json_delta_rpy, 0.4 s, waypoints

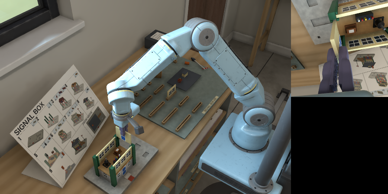R 430 381 194, 0 0 -100, 0 100 0, 4. Base. Camera -74 943 1062, 43 -60 -68, -82 -58 0

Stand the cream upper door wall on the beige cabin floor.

{"arm": {"position": {"x": 0.1, "y": 0.0, "z": -8.6}, "rotation": {"roll": 0.1, "pitch": 0.0, "yaw": 0.9}, "grip": 0.00}, "base": {"forward": 0.0, "left": -0.7, "turn_left": 0.0}}
